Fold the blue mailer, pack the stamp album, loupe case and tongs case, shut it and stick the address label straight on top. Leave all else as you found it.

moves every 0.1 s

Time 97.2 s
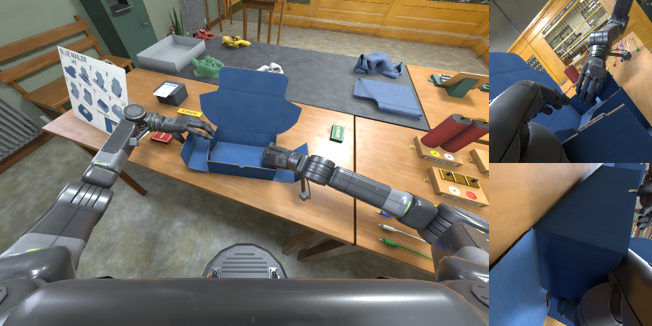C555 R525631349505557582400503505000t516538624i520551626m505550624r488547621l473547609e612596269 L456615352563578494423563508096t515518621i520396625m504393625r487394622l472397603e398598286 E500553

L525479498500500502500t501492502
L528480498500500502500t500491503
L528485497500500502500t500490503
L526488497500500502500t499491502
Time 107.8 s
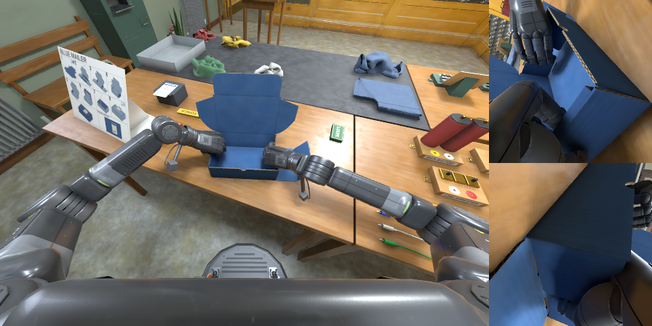C555 R525631350506557582400503505000t515539624i521552626m503551625r487550622l471549610e611596269 L470629349510589544401506511010t516478623i522453624m505453625r488454621l472451610e388597279 E500553

L493507499523502494500t501490498i498509496m499504498
Rt505529486l498499499 L494508500519502495500i498508496r500499500
L495511501512501497500t501491499
L495514502
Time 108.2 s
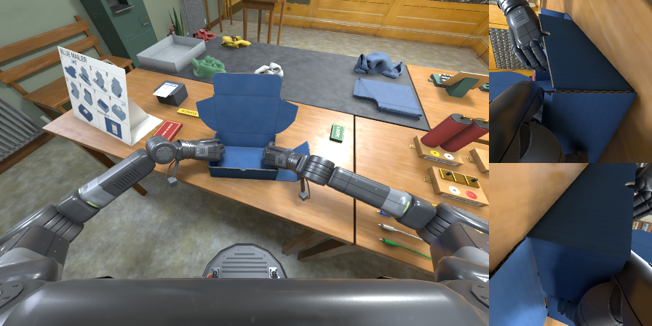C555 R525631350506557582400503505000t515539624i521552626m503551625r487550622l471550609e611597270 L470629349518573566402510516010t515478623i521453624m504453625r488453621l472451610e384600269 E500553

L495517503501500500500t501491499m501503498
L495520503
L495520502i499507497m500502499
L495522501t502492499i499507497m500504498
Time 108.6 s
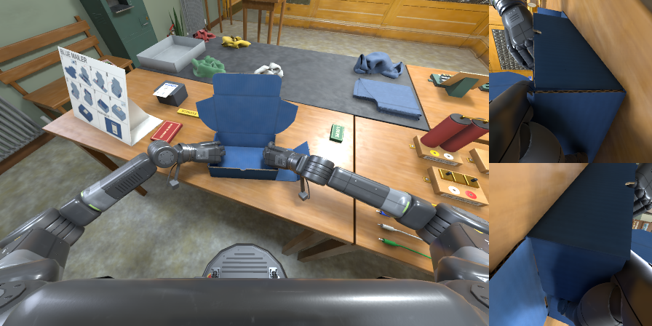C555 R525631350506557582400503506000t515539624i521552626m503551625r487550622l471550609e611597270 L470632350519572567402511516010t514479624i521454624m504454625r488453621l472451610e384601269 E500553

L495526501
L494528501
L494530501
R499501502500500500500 L499501502500500500500
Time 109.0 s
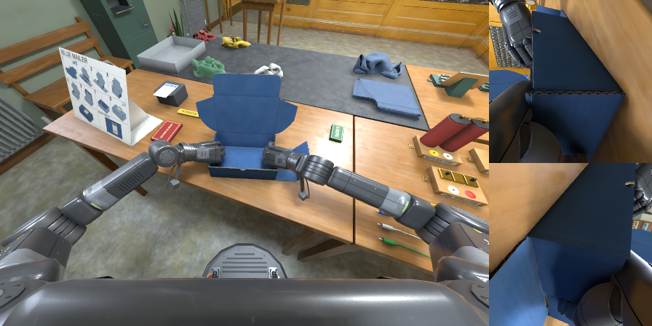C555 R525631351507557582400503506000t515539624i521552626m503551625r487550622l471550609e611597271 L470633350517574565402510514010t513480624i521455624m504455624r488453621l472451610e385602270 E500553

hold
Lm501502499
Lt501490498
hold
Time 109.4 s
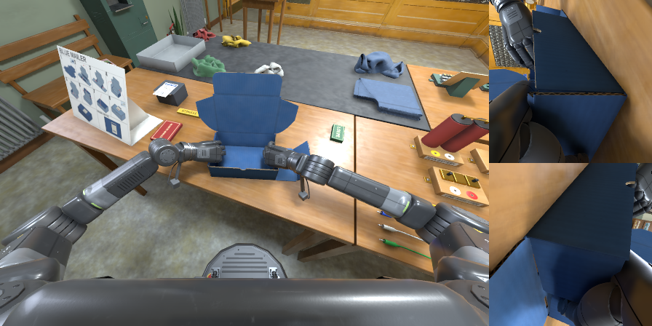C555 R525631350507557582400504506000t515539624i521552626m503551625r487550622l470550609e611596269 L471633349517574565402510514010t514481624i521456623m505455624r488453621l472451610e386601269 E500553

L498503500
L498508500t501486498i499505498
L498512500
L498513500
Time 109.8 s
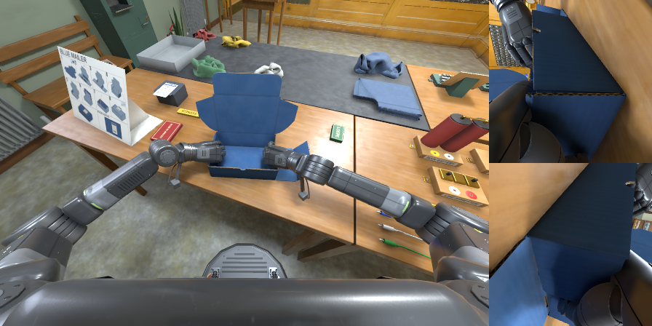C555 R525631350507557582400504506000t515539624i521552626m503551625r487550622l471550609e611597270 L471633350517574565402511514010t514480624i520456624m505455624r488453621l472451610e385602269 E500553

hold
hold
R499500501t504526488i499486494
R500499501t502512496i500493498m500498499r500499500l500499500
